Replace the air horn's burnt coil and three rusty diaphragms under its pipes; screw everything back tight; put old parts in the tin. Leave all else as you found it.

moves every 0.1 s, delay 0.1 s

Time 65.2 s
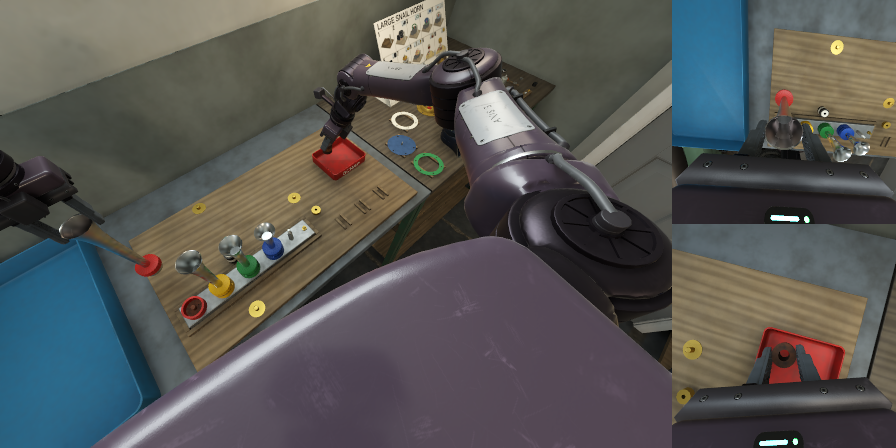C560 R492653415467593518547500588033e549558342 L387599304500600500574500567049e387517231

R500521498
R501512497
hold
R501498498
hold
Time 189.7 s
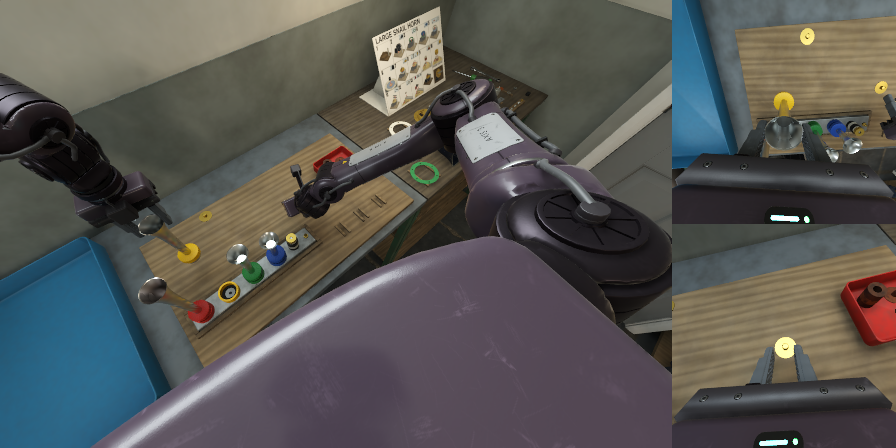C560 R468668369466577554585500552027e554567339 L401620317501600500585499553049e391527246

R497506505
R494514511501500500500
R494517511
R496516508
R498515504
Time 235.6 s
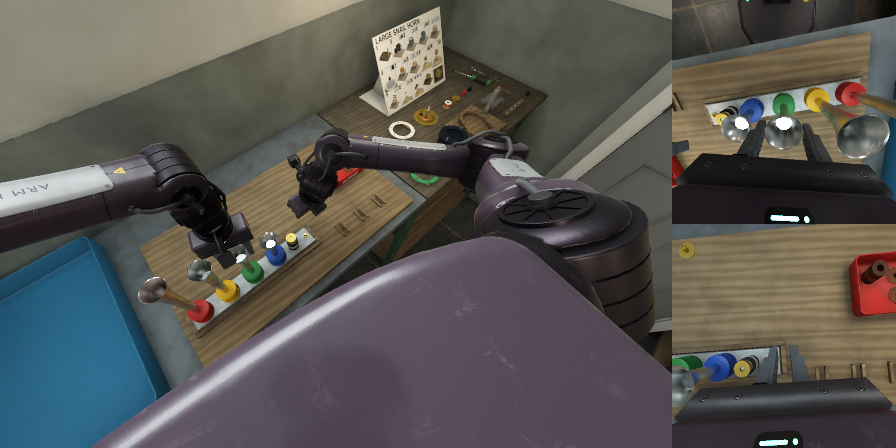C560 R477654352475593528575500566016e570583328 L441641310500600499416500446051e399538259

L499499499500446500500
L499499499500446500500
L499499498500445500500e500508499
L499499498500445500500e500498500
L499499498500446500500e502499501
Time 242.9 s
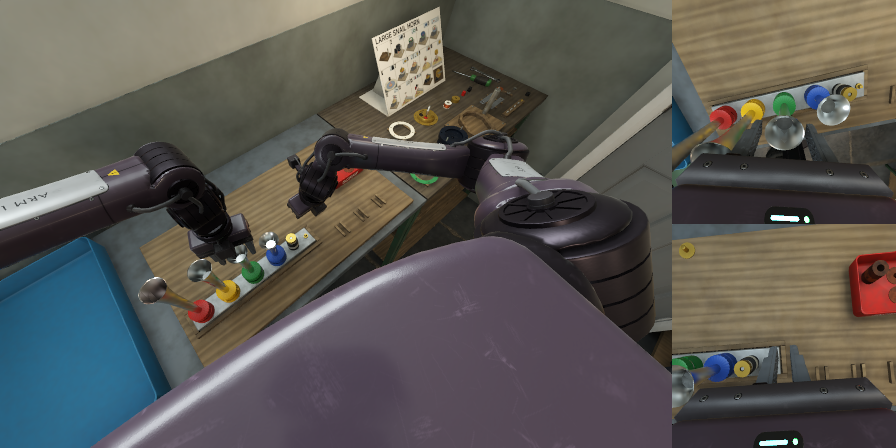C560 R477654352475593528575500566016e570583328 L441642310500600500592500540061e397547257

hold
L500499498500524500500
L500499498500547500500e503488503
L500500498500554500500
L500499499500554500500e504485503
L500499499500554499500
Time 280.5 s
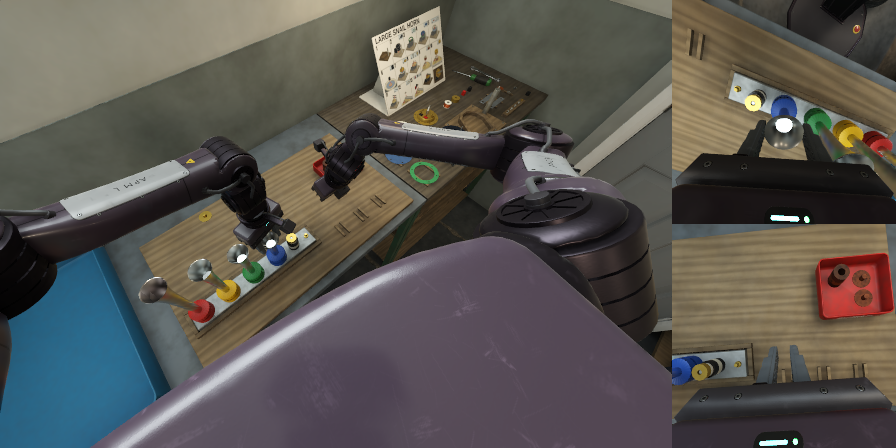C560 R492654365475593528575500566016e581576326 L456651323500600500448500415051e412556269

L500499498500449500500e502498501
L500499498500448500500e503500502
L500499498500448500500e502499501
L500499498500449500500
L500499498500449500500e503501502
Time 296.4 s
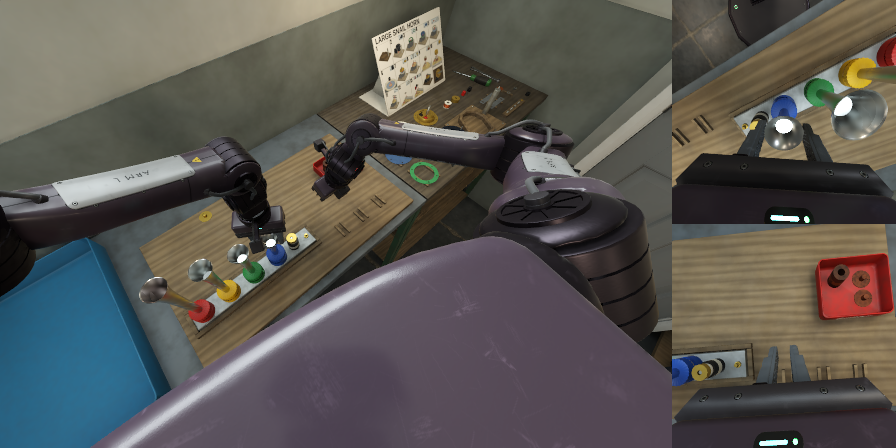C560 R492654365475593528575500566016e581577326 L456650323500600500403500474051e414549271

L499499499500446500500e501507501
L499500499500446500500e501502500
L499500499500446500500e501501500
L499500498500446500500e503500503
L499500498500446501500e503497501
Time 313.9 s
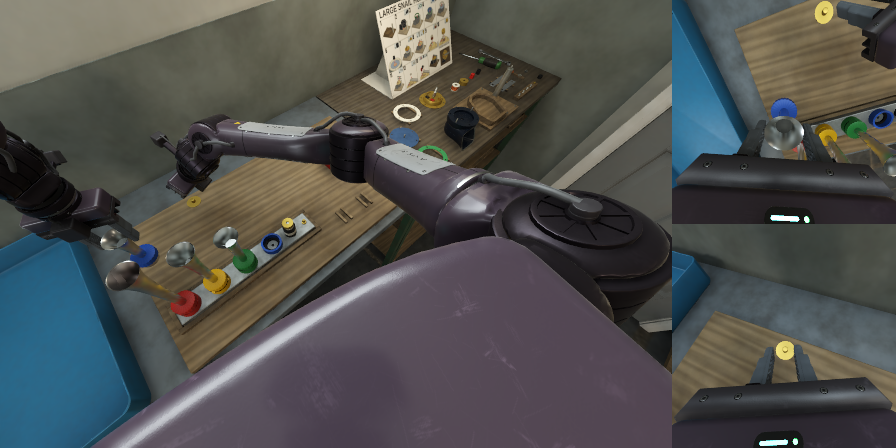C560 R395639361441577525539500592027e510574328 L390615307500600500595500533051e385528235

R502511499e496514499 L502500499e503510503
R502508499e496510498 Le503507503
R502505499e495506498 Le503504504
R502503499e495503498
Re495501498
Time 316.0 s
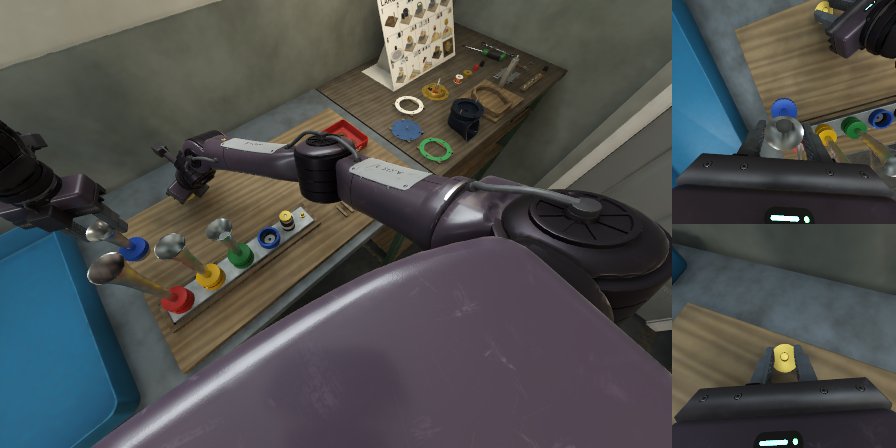C560 R388650364441577525540500592027e497575318 L390607307500600500595500533051e386525235

hold
hold
hold
L502499499
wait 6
R504498499
hold
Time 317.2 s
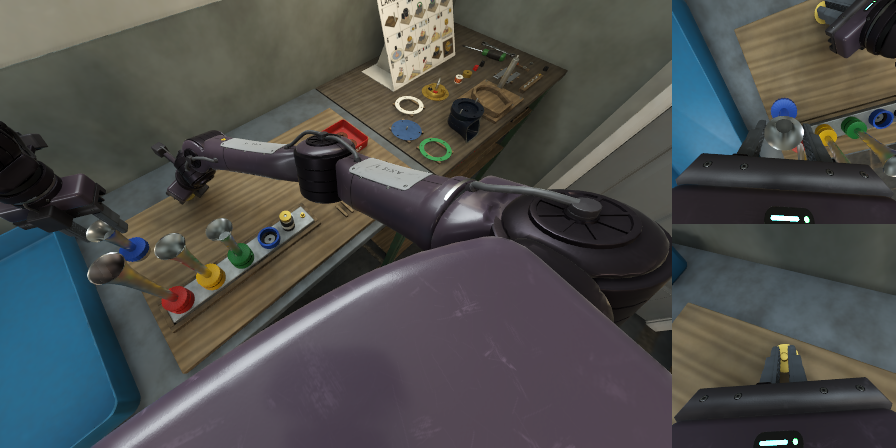C560 R388650363441577525540500592010e497574318 L390607307500600500595500533051e386525234

hold
hold
R503498498
R503495498e496497496 Le501500504
R503492499e495493495 L502500499e501498505
R503490499e495489495 Le500496505
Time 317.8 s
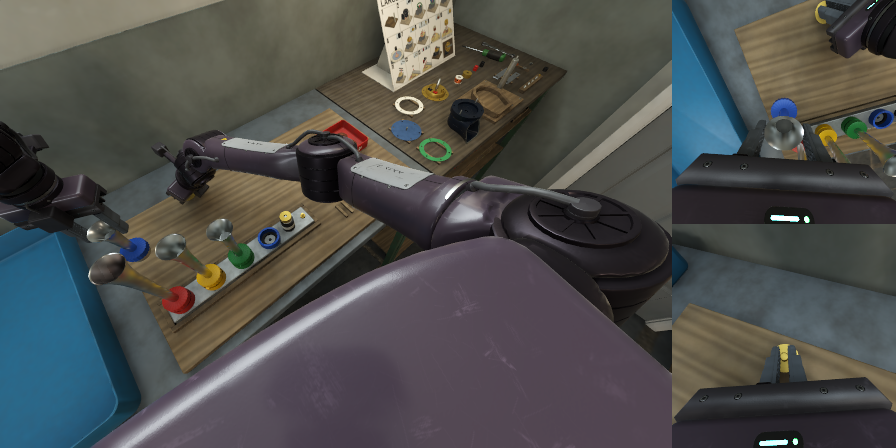C560 R389649363441577525540500592010e498575319 L390608307500600500595500533051e386525234

R503487498e495487496 Le500495505
R503484498e495485496 Le500493505
R503482499e495482496 Le500492506
R503481499e495481496 Le500492506
R503479499e496481496 Le500492506
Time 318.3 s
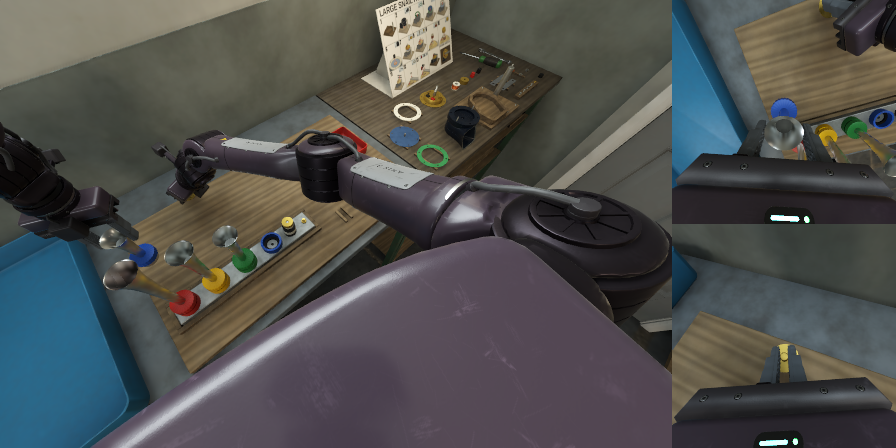C560 R389649364441577525540500592010e498576319 L390616307500600500595500533051e385529235

R503478498e496480496 Le500491507
R503478498e495478496 Le501490507
R503479499e495478496 Le501491507
R503479499e495480496 Le501491507
R503480499e495481496 Le501491507
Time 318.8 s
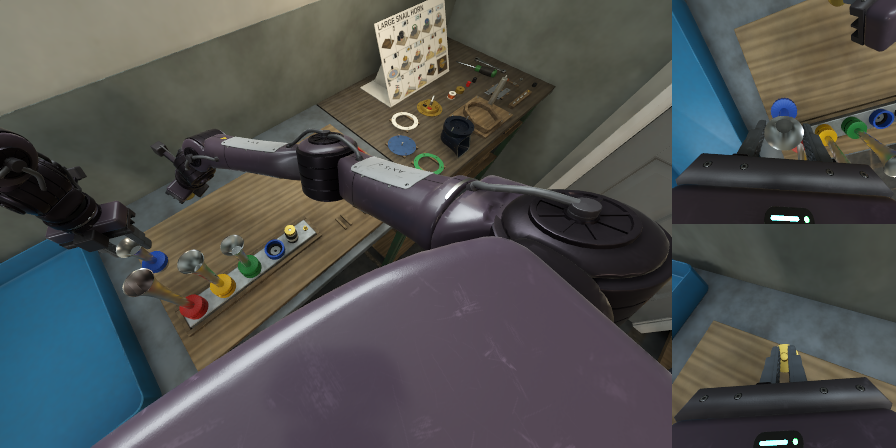C560 R389649363441577525540500592010e498574319 L390626307500600500595500533051e385533237

R503481498e495481495 Le501492507
R503483498e494481494 Le502492507
R503486498e493484494 L501498499e502493506
R503489498e494489495 L501498499e502496505
R503491498e495492496 Le502498505
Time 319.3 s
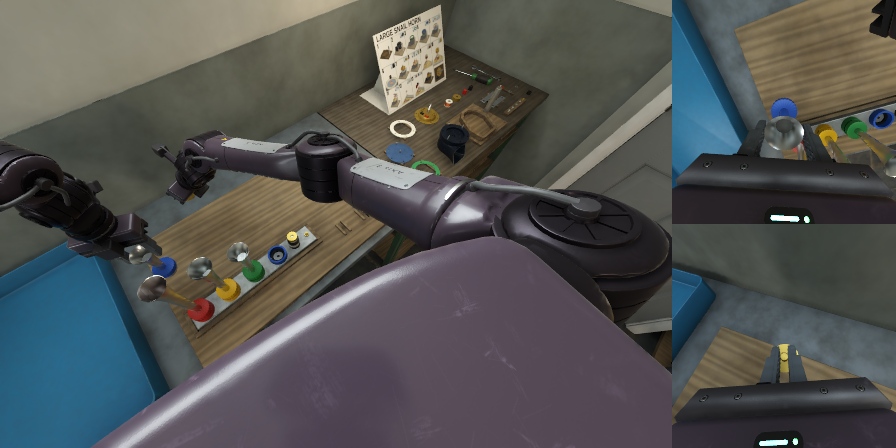C560 R388649363441577525540500592010e498575319 L390636307500600500595500533051e385537238

R503494499e495494495
hold
hold
hold
hold
R513496492500502500500
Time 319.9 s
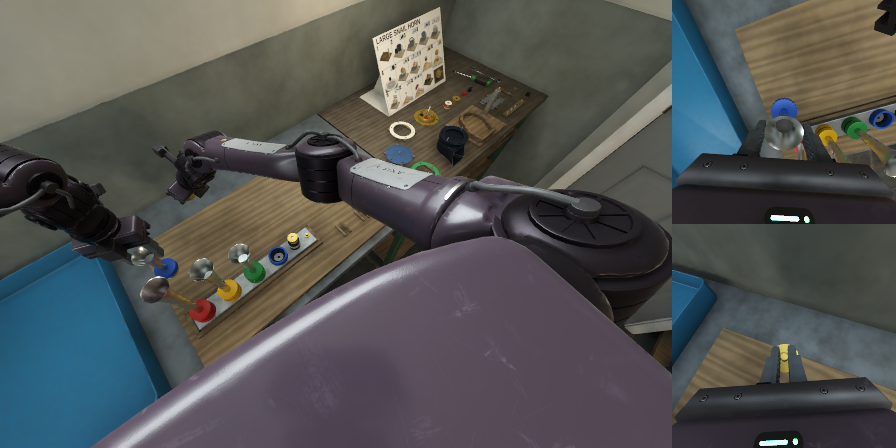C560 R388650363441577525540500592010e498575318 L390638307500600500595500533051e385538239

R523494485500503500500
R530493482500504501500
R535491478500505501500
R541491473500506500500
R544491470500507500500
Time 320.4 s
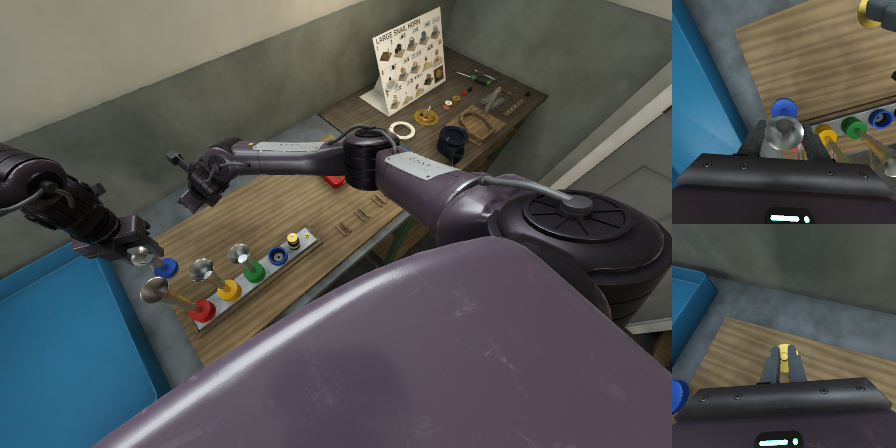C560 R403646354443576530547500588010e516580328 L390637307500600500595500533051e385538238

R545492469500507500500
R546493470500507499500
R547495471499507499500
R547498472499507500500
R548501472500507500500
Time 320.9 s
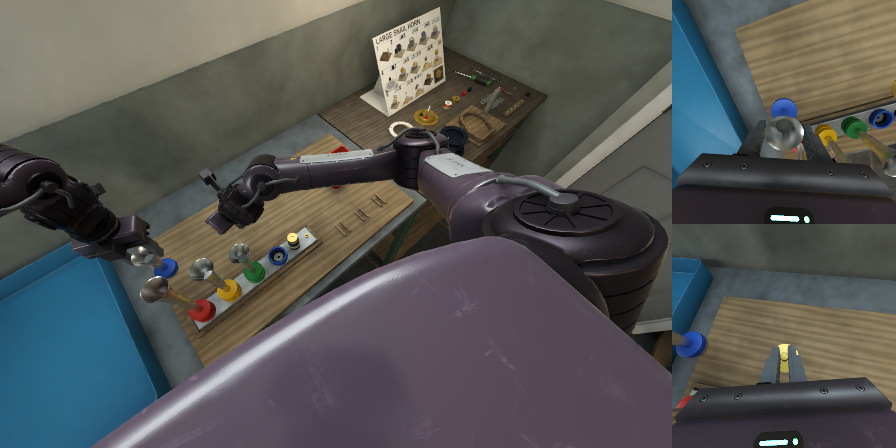C560 R425643340447577537558500582010e539584333 L390637307500600500595500533051e385539239

R548507472500507500500
R546513473500507500500
R543520473500507500500
R539525474500507500500
R534526476500506500500
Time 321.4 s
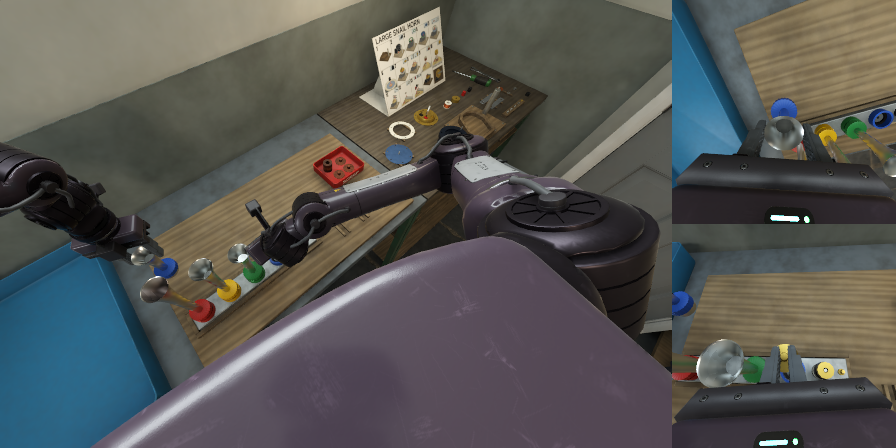C560 R451649325453576544568500573010e557585331 L389637307500600500595500533051e384539239

R528524479500505500500
R519518486500504500500
R512511491500503499500
R507506494
hold
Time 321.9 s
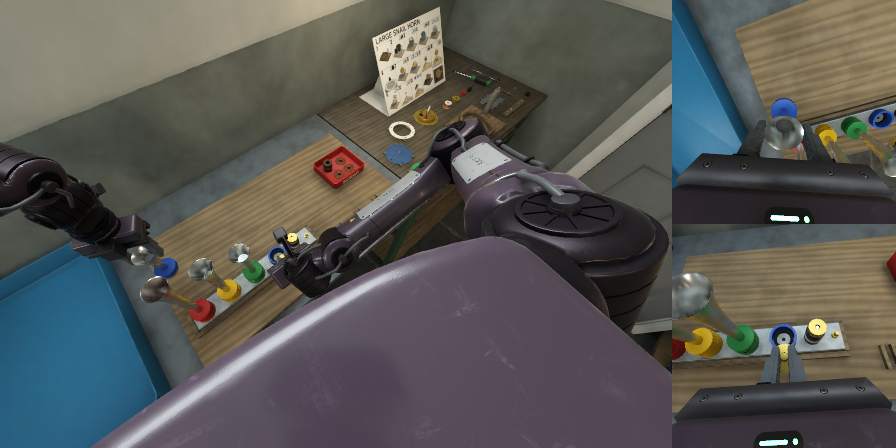C560 R464660316458577548575500566010e557581334 L389637307500600500595500533051e385539239

R501500498
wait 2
R501500499
hold
R500501500501500501500
R494505506504500504500
R487509512507500506500
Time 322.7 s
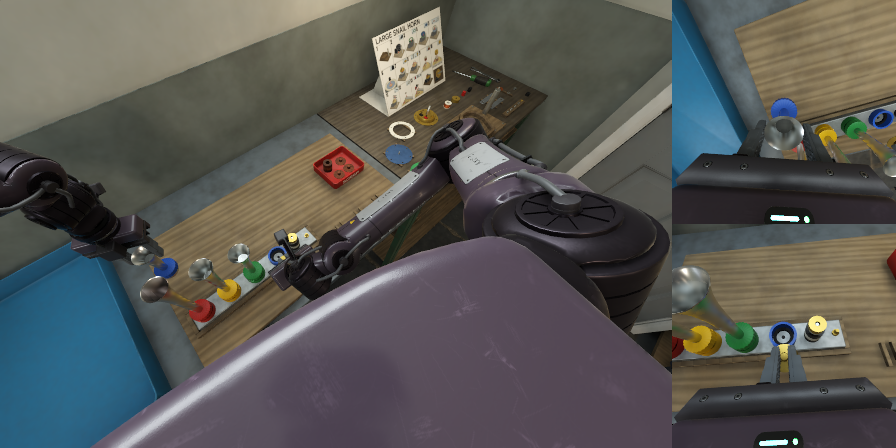C560 R464661316457577548575500566010e556580334 L389637307500600500595500533051e385539239

R484511517508500507500
R485511516508500507500
R489510512505500505500
R494509507502500502500
R500507502
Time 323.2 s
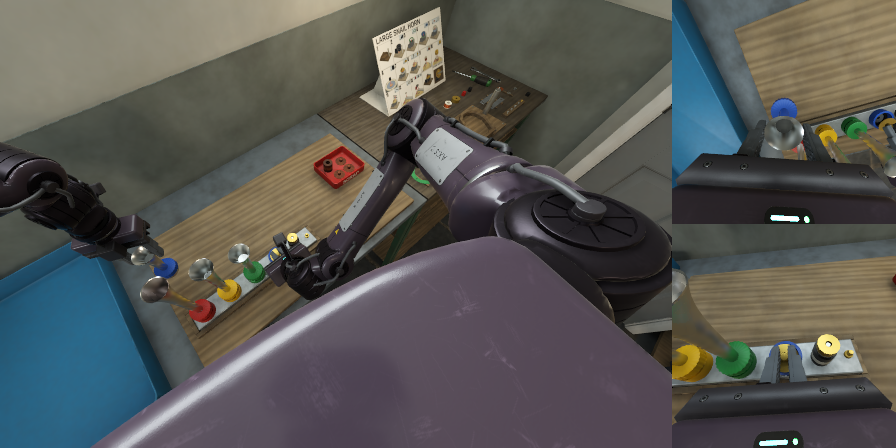C560 R457667324449565557575500566010e537574337 L390638307500600500595500533051e385539239

R502504499
R503504498
R502504498
R501505498498500499500
R500506498496500496500
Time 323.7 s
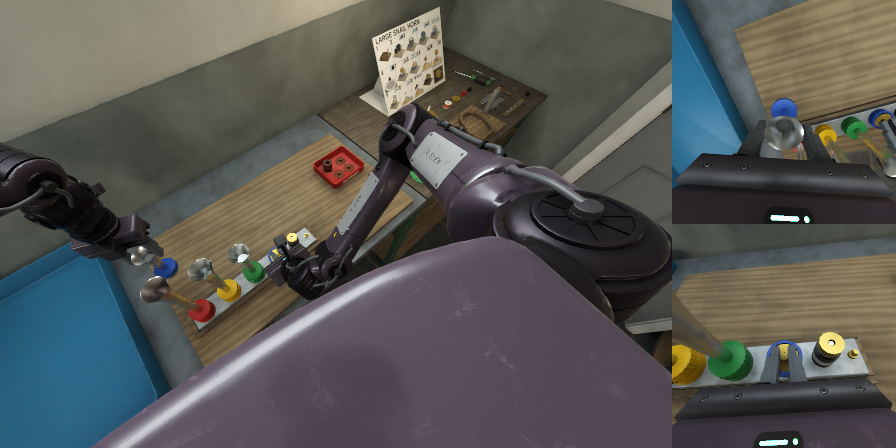C560 R456670324449564557575500566010e534575336 L389637307500600500595500533051e385539239

R499506499492500493500
R501505500489500491500
R502503500492499494500
hold
hold
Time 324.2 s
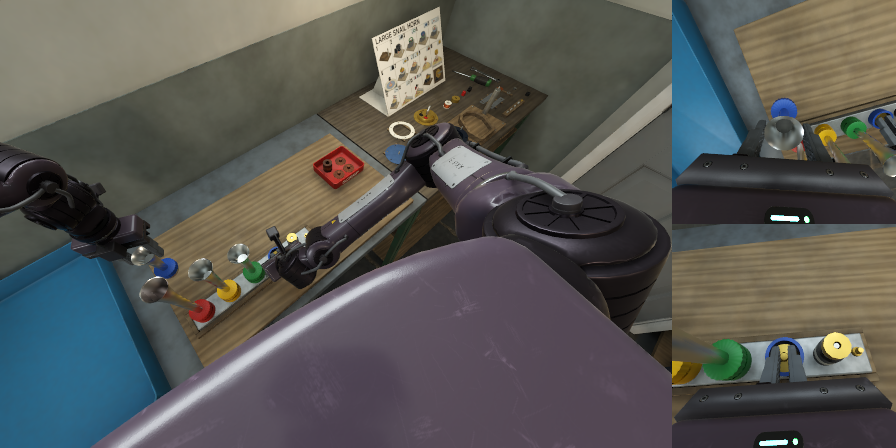C560 R456673325457576549575500566010e547583334 L389637307500600500595500533051e384539239

hold
R501501499500500500510
R501501499500500500506
hold
hold
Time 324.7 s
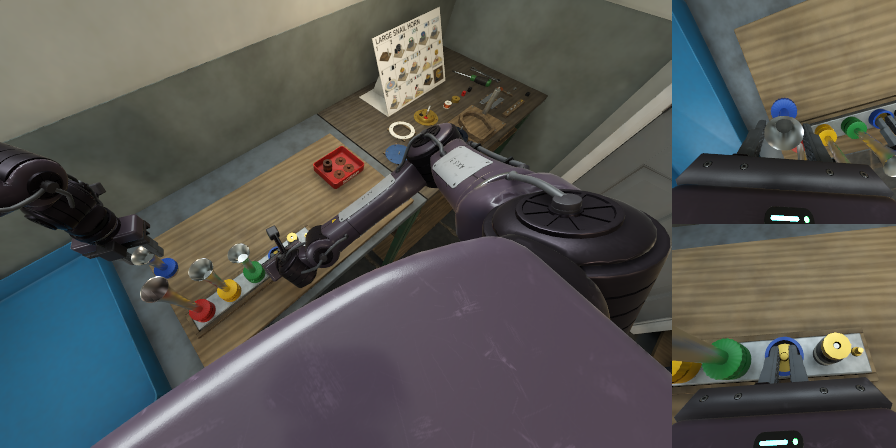C560 R456673325457577548575500567019e548583334 L389637307500600500595500533051e385539239

R501497499 L504499501
R503488496 L516500508499499499500
R507480492 L529501516498498498500
R513480487 L539501523497497498500
R519483485 L545502527496497497500
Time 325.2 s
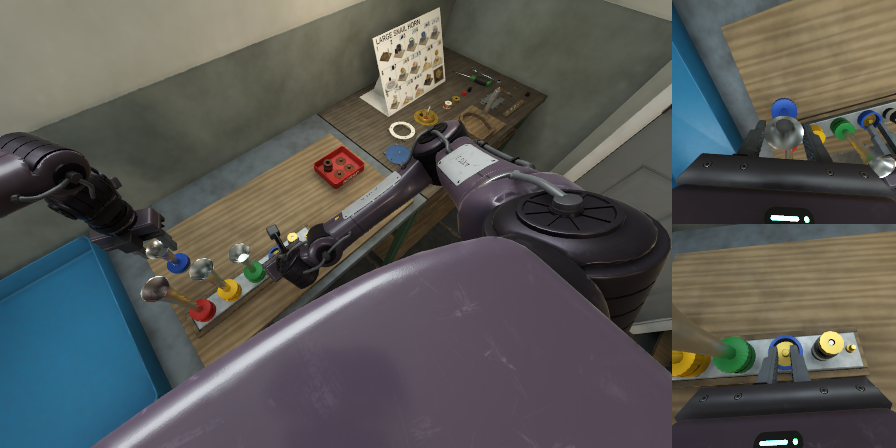C560 R458667322457577548575500567016e550582334 L398638313502600498594499535051e388540244

R525483492499500499500 L547503528496497497500e532508540
R528483504496500497500 L546503528497497497500e536508538
R529487522495500495500e544494492 L546503527496497497500e542509537
R527492537495500495500 L546504525496497497500e548505536
R527494544494500495500 L543503525497497498500
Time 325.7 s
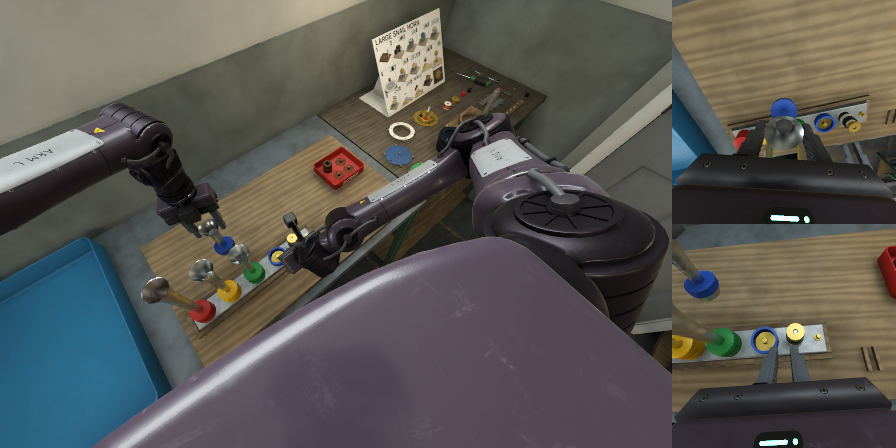C560 R471660326461581543574500567016e565577333 L423641328509599489591496541051e405544265

R525492545494501495500 L539501523497497498500
R524493543495501494500 L536505514497498497500
R523493543495500494500 L532504505498498498500
R523493543494500495500 L523504496499498499500
R523493540495500495500 L515503490
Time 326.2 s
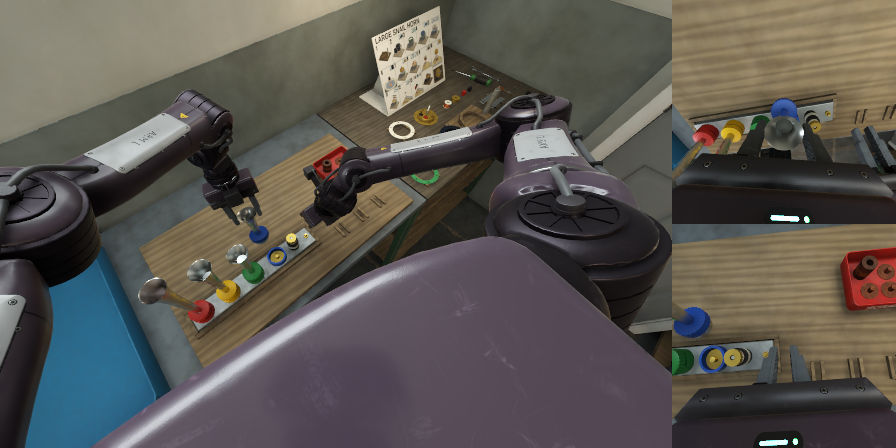C560 R485656351470589534575500566016e577568331 L443643337513598484589496545051e428550276

R519494533496500496500 L508503488500500499500
R513495525497500497500 L505502490
R507497513 L504501492
L504500493
R501499499500500500500
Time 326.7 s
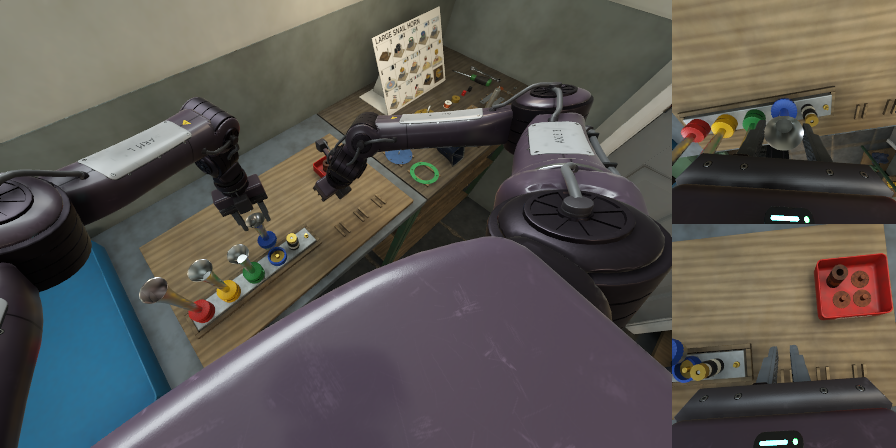C560 R493654365474592528575500566016e580563331 L448645334514598484589495545051e425551275

L500499496
hold
hold
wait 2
R499499498
R498499498 L499498496
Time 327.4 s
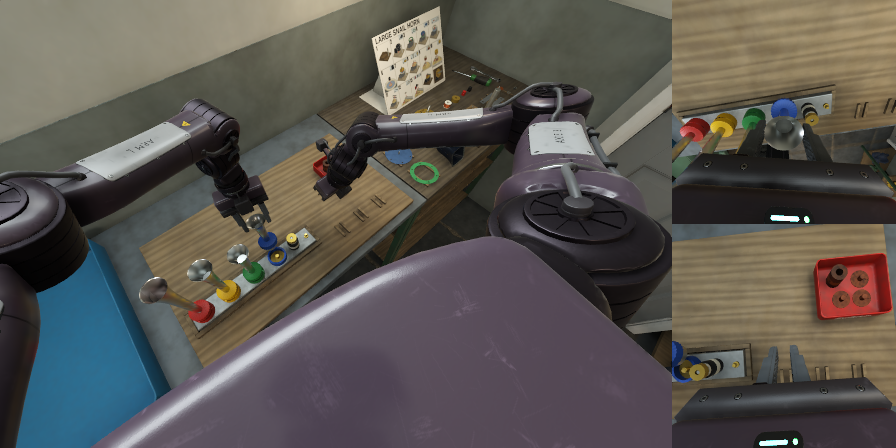C560 R493654365474592528575500566016e580563331 L448645333514598484589495545051e424551275

R497499498
hold
R499499499 L500499497
hold
hold
L505500491
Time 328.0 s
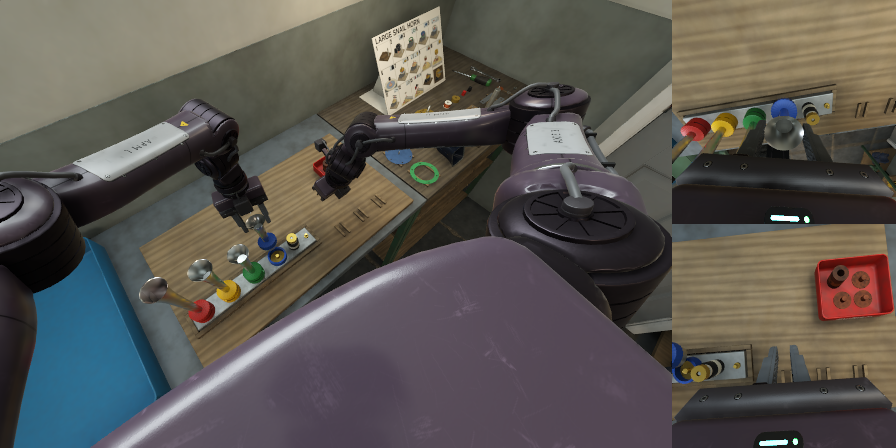C560 R492654365474592528575500566016e580564331 L448645333514598484589495545051e424550275

L510502485
L511503483499499500500
L511502484e497501498
L508504488499500499500e500500499
L504505492
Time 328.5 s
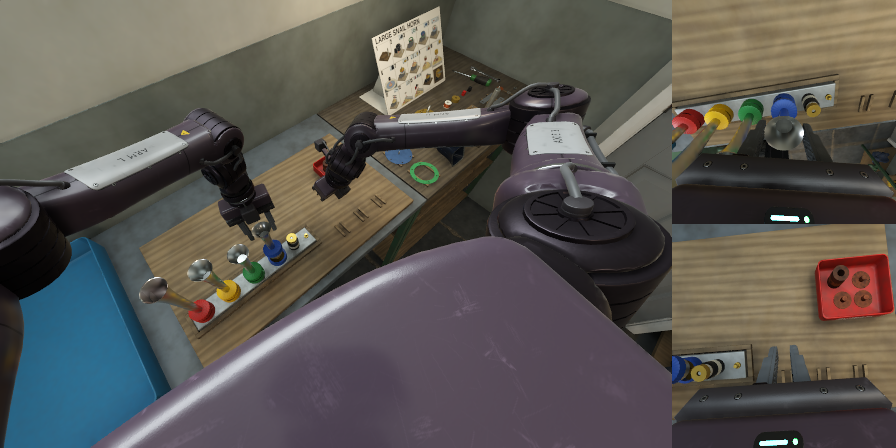C560 R492654365474592528575500566016e580564332 L453646327514598484589495546051e419551273

hold
hold
L500499498
hold
hold
L500500498501500501500
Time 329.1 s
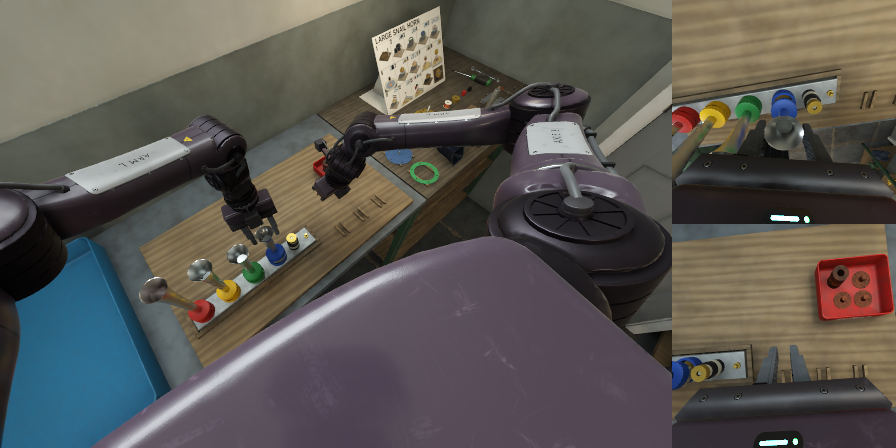C560 R492654365474592528575500566016e580564331 L454648326514597483589495546051e419551273

L499501499
L498500500
L497499500
L497499500
L497500501
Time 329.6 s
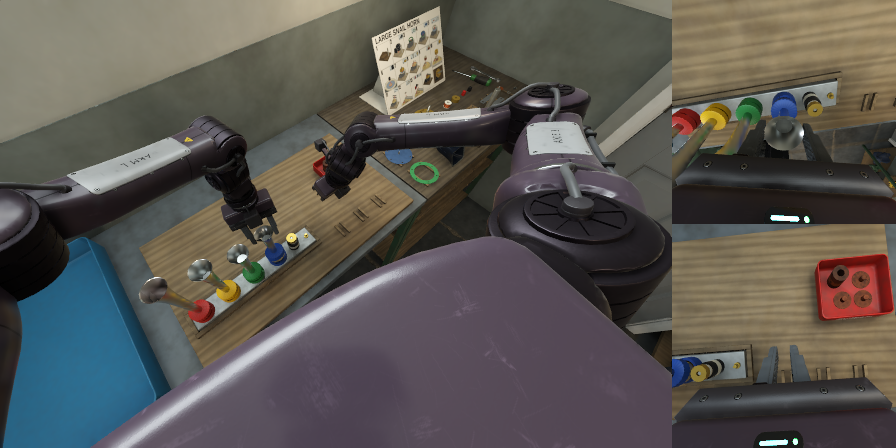C560 R492654365474592528575500566016e579564331 L453648327514598484589495546051e419551273

hold
L499500499
L499501499
L499502498
L500501496502499501500
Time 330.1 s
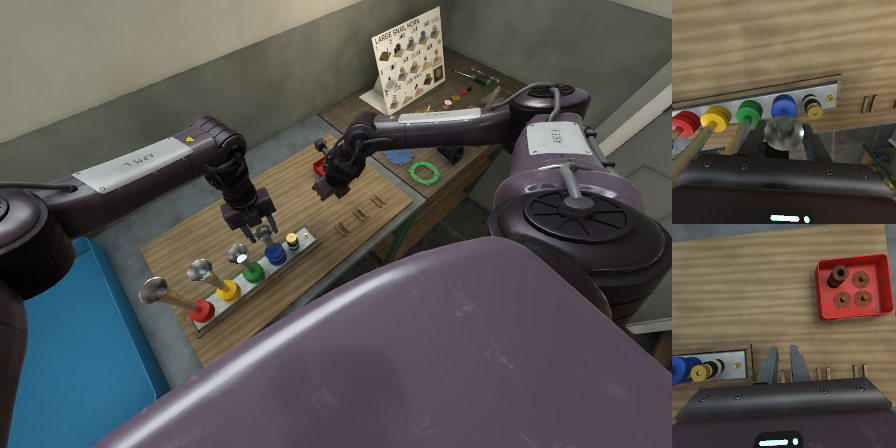C560 R492654365474592528575500566016e579564332 L452649328514598484589495546051e420552273

L501500495503498503500
L502500495504498503500
L502500494504498504500
L504500493504497504500
L504500493505496505500
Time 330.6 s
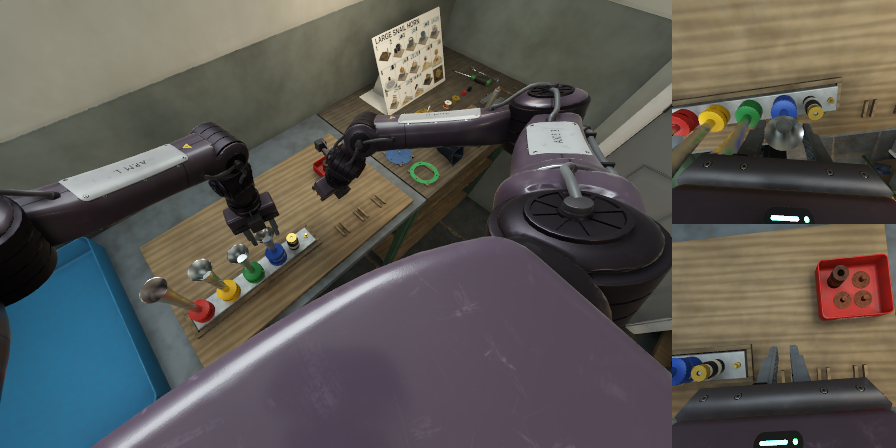C560 R492654365474592528575500566016e579564332 L454650326509599491587497549051e416552272

L504500493505496505500
L504500493505496505500
L504500494504497504500
L501500496503498503500
L500499497
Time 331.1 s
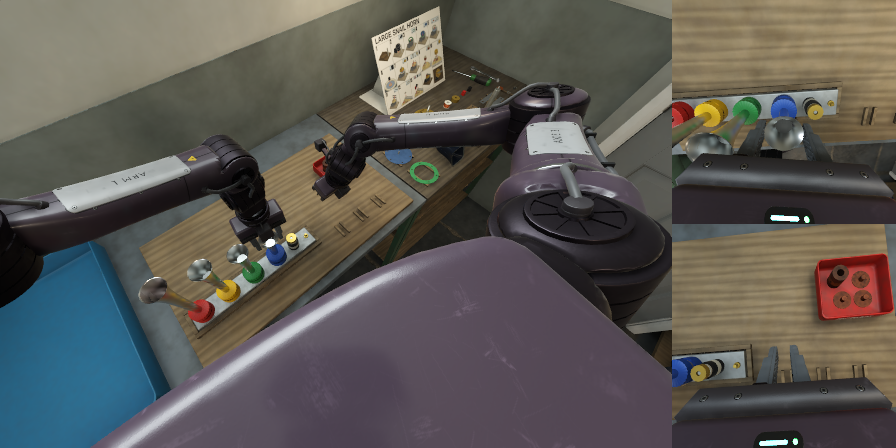C560 R492654365474592528575500566016e579564332 L456650323500600500584500554051e413551270

hold
hold
hold
L500500497500522500500
L500500497500544500500e506488505
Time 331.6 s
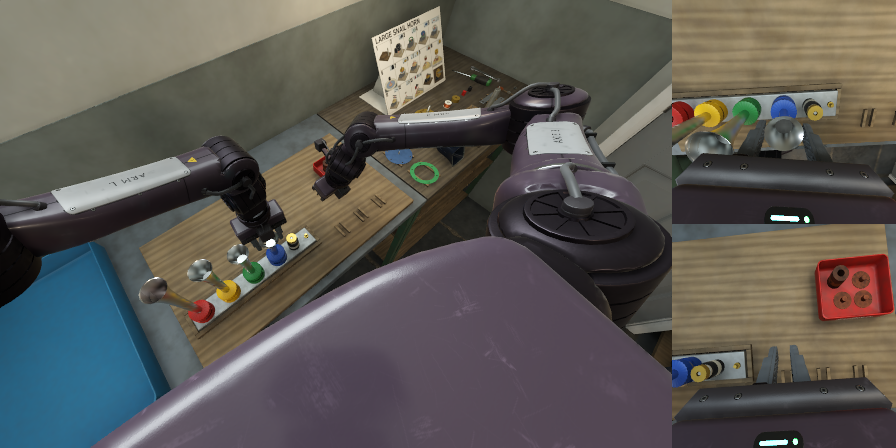C560 R492654365474592528575500566016e580564331 L456650323500600501586500551051e413551270

L500500497499552501500
L500500496499552501500e510483506
L500500496500552500500
L500500497500552501500
L499500497500552501500e513484505
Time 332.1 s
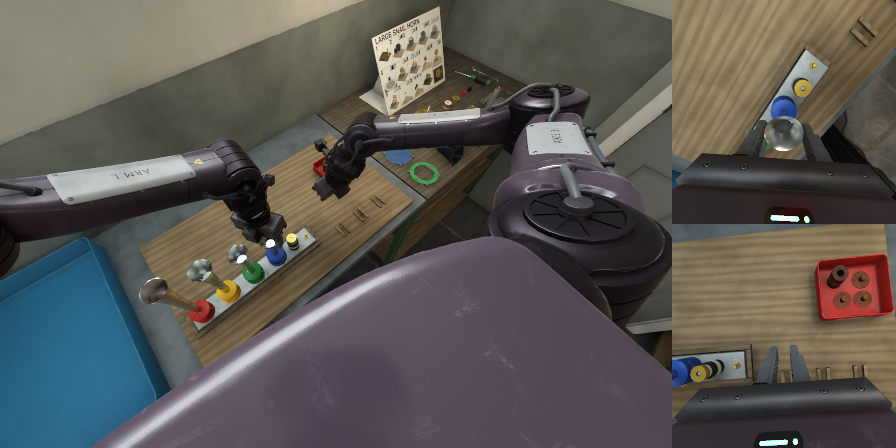C560 R492654365474592528575500566016e579564331 L456650323501600501591500458051e416543271

L499500497500553501500
L499500497500552501500e509491503
L499500497500552501500e505498502
L499500497500552500500e505499502
L499500497500552500500e502501501
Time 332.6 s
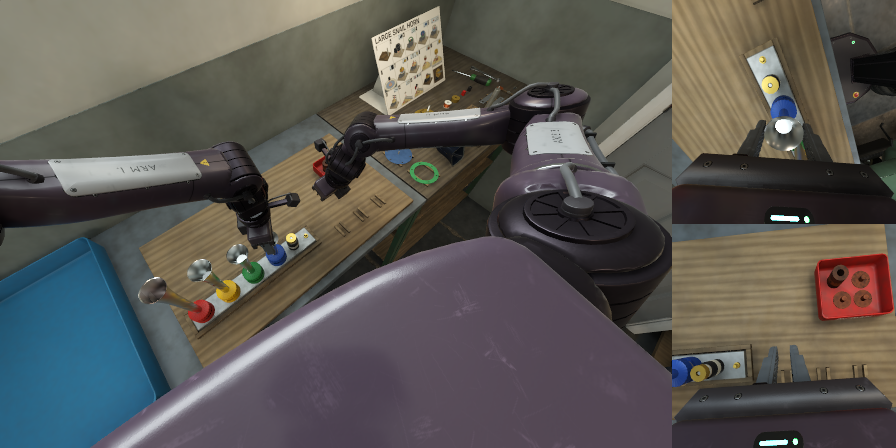C560 R492654365474592528575500566016e579564331 L456650323500600500523500403051e420537273

L499500497500552500500e501503501
L499500498500551500500e502501501
L499500498500551500500e502501501
L499500498500552500500e501503501
L499500498500552500500e501503501
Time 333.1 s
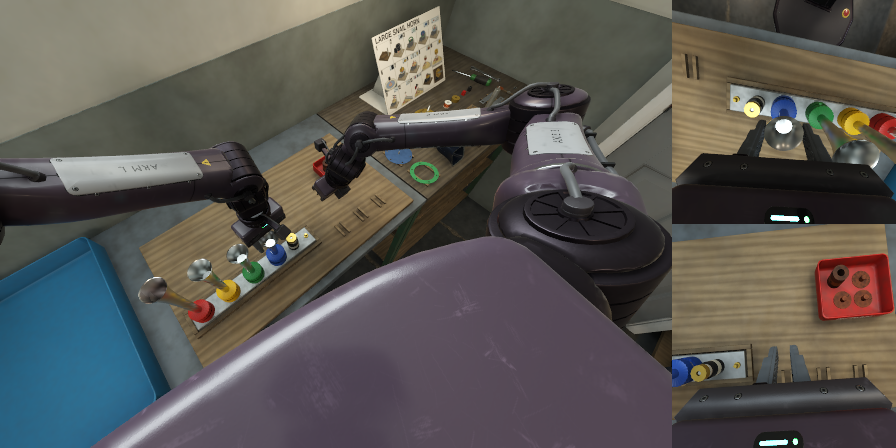C560 R492654365474592528575500566016e579564332 L456650323500600499425500434051e420536273

L499499498500551500500e501504501
L499499498500551500500e502502501
L499499498500551499500e502501501
L500499498500551500500e501503501
L500499498500552500500e501503501
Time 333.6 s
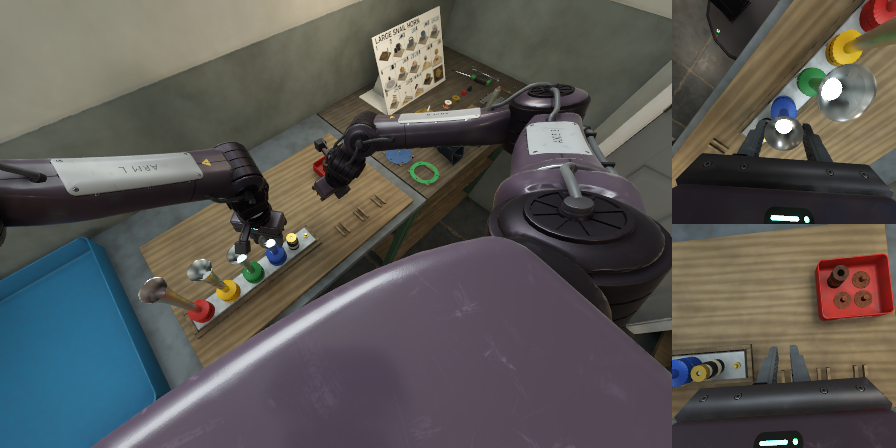C560 R492654365474592528575500566016e579564331 L456650323499600499401500517051e420537273

L500499498500552499500e502501501
L500499498500551499500e503499501
R500499498 L500499498500551500500e504502502
L500499498499552500500e501503501
L501499498499552500500e501503501
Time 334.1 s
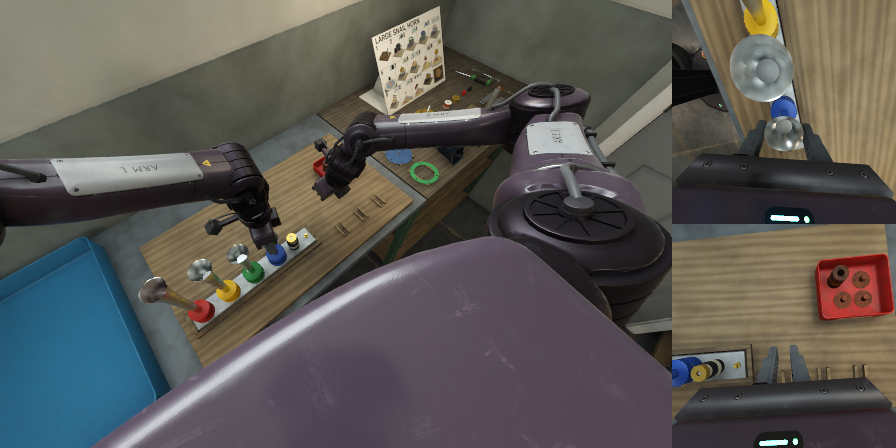C560 R492654365474592528575500566016e579564331 L456650323499600500470499595051e420537273

L501499498499551500500e502501501
L501499497499551500500
L501500497499548500511
L501500497499529500500
hold
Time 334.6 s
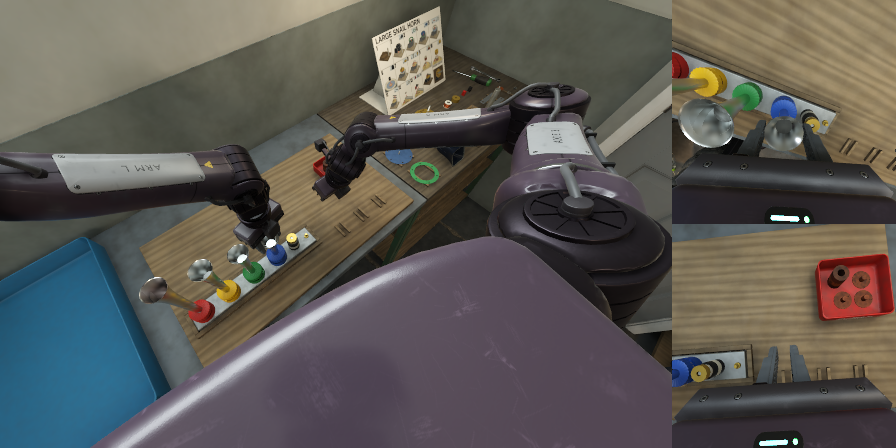C560 R492654365474592528575500566016e580564331 L456650323499600501557500582051e422534273

hold
hold
L499499499500499500500
hold
hold
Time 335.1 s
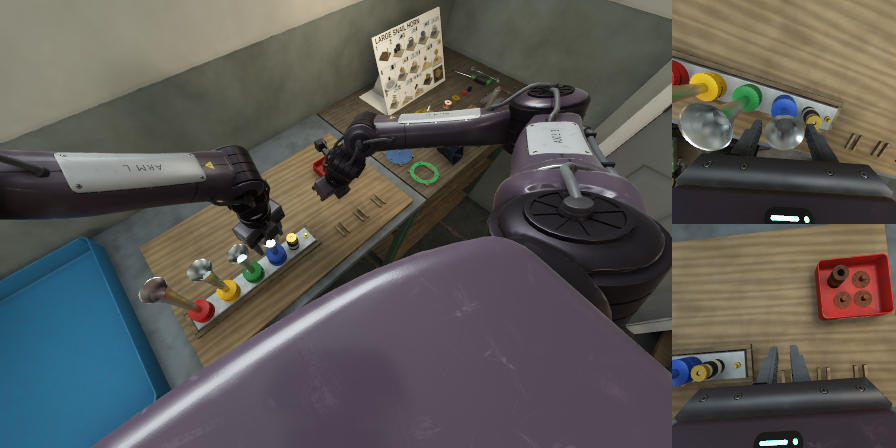C560 R492654365474592528575500566016e579564332 L456650323500600500559500581062e423533274

hold
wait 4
L500499499500477500500
L500499499500454500500
L499500498500447500500
L499500498500446500500
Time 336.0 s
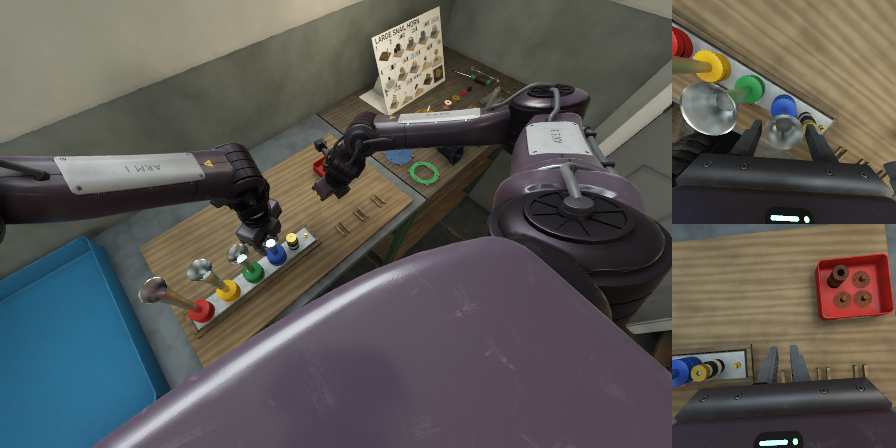C560 R492654365474592528575500566016e579564332 L456650323500600500528500596062e421537273

L499499498500446500500
L500499498500447500500
L500499498500447500500
L500499498500446501500
L499500499500446501500
